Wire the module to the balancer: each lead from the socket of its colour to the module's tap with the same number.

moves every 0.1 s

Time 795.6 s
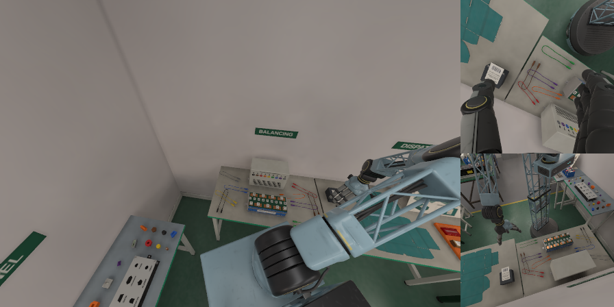C545 R685720374500600499406500467152t500408676i530590678m500590678r470590678e642567310

hold
Ri500503499r500503499
Ri500513494r500513494
Ri500520490r500520490
Ri500528483r500528483
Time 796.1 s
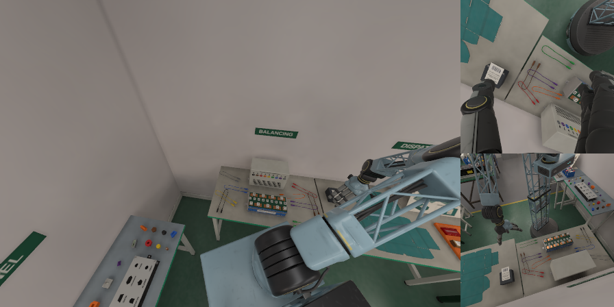C545 R685720374500600499406500467152t500408676i530606671m500590678r470606671e642567310

Ri500522485r500522485
Ri500512491r500512491
Ri500506495r500506495
Ri500503497r500503497
hold
Rt500504500i500502498m500497500r500502498
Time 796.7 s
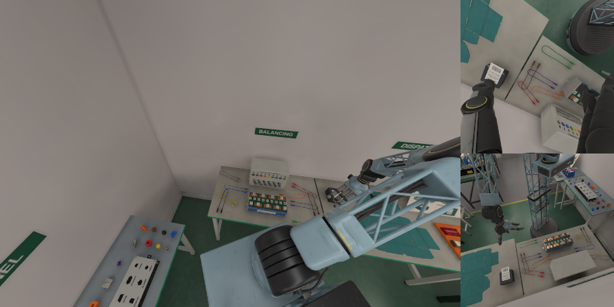C545 R685720374500600499406500467152t500407676i530621660m500590678r470621660e642567310

R500499500t500507500m500493500
Rt500510500m500490500
Rt500510500m500490500
Rt500510499m500490499
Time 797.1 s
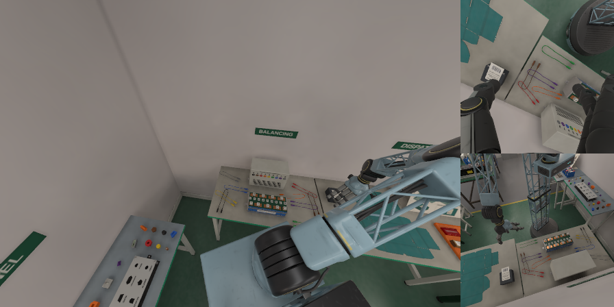C545 R685720374500600499406500467136t500419676i530622660m500578679r470622660e642567310

Rt500508499m500490499
Rt500507499m500489499
Rt500506500m500489500
Rt500507500m500489500
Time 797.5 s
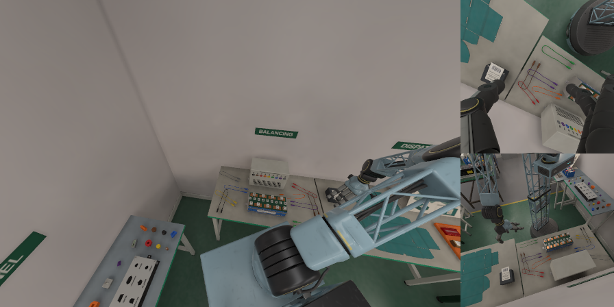C545 R685720374500600499406500467114t500427676i530622660m500565678r470622660e642567310

Rt500508500m500489500
Rt500508500m500489500
Rt500509500m500489500
Rt500509500m500488498
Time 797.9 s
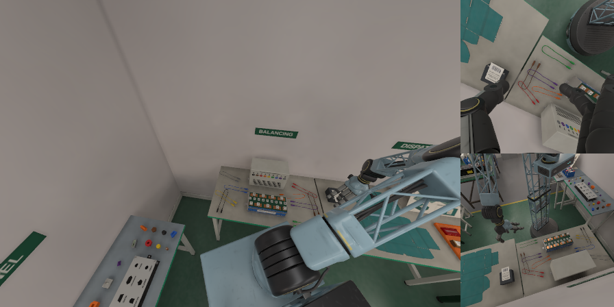C545 R685720374500600499406500467092t500436676i530622660m500551678r470622660e642567310

Rt500509500m500488492
Rt500509500m500488488
Rt500509500m500490485
Rt500509500m500490490
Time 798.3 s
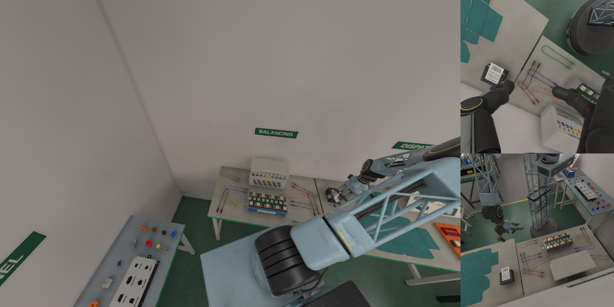C545 R685720374500600499406500467066t500446676i530622660m500535663r470622660e642567310

Rt500510496m500490495
Rt500511490m500490498
Rt500511486m500490499
Rt500510485m500494499
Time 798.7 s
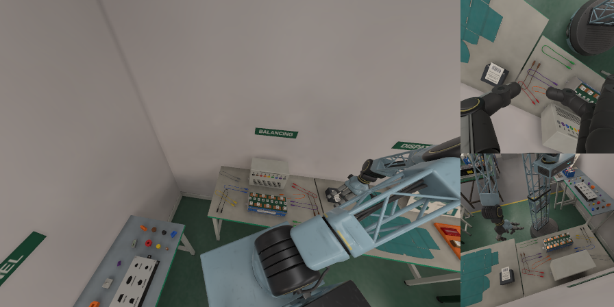C545 R685720374500600499406500467041t500460665i530622660m500524660r470622660e642567310

Rt500510490m500495500
Rt500508495
Rt500507499
Rt500506501
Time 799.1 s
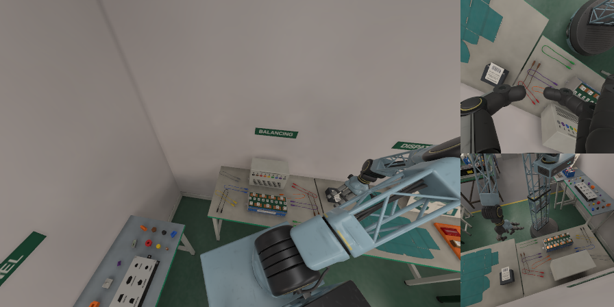C545 R685720374500600499406500467028t500470657i530622660m500520660r470622660e642567310

Rt500506501
Rt500506500
Rt500505500
Rt500501499m500498499
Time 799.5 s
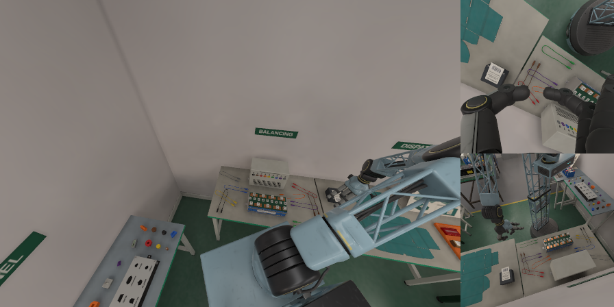C545 R685720374500600499406500467021t500476658i530622660m500520660r470622660e642567310

Rt500503498i500500499m500492497r500500499
Rt500502500i500503497m500500501r500503497
Rt500503499i500502498m500497499r500502498
Rt500501501i500505496m500504501r500505496
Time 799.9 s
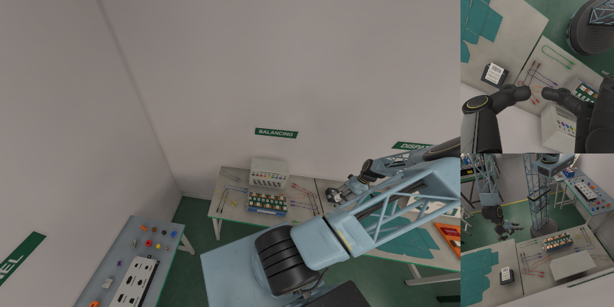C545 R685720374500600499406500467016t500478657i530620661m500517659r470620661e642567310

Ri500505496r500505496
Rm500503501
B500500499
B500500493
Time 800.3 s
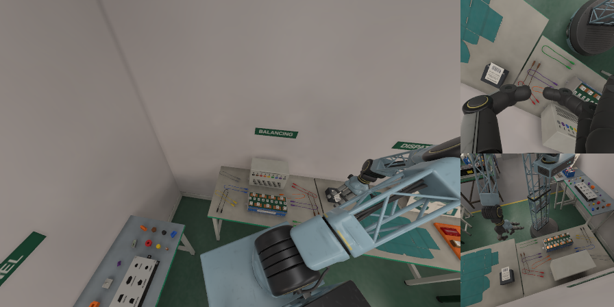C545 R685720374500600499406500467019t500478658i530623658m500520660r470623658e642567310

Ri500502498r500502498 B501500481
B502500467
R501500498 B503500455
B503500444
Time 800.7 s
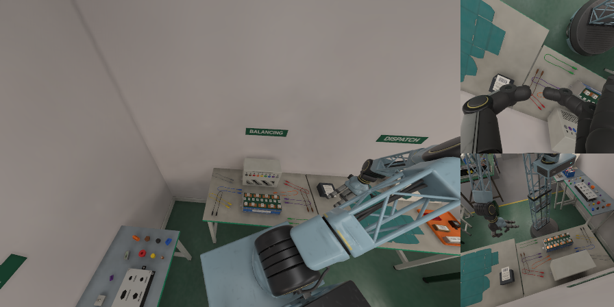C545 R686720374500600499406500467019t500478658i530623659m500520660r470623659e641567312

B504500435
R500499499 B504500428
B505500425
R500499499 B505500423
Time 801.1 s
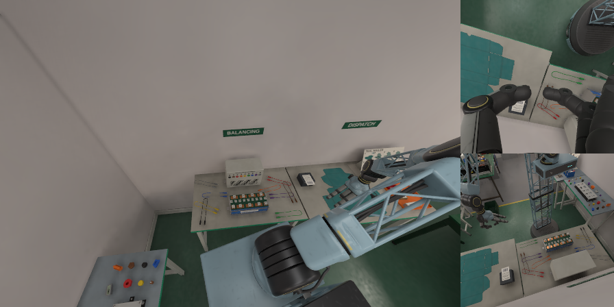C545 R686720374500600499406500467019t500478658i530623659m500520660r470623659e640567312

R500500499 B505500423
B504500426
B503500432
B503500441
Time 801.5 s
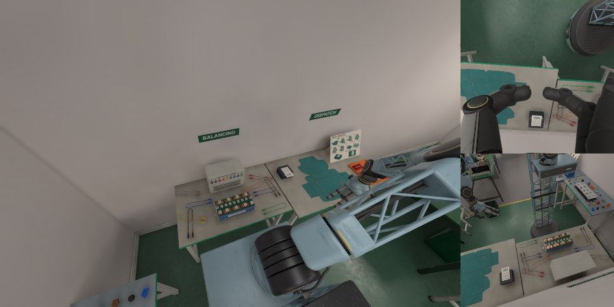C545 R686720374500600499406500467019t500478658i530623659m500520660r470623659e641567311

B503500450
R499500501 B503500462
R499500502 B502500475
B501500489
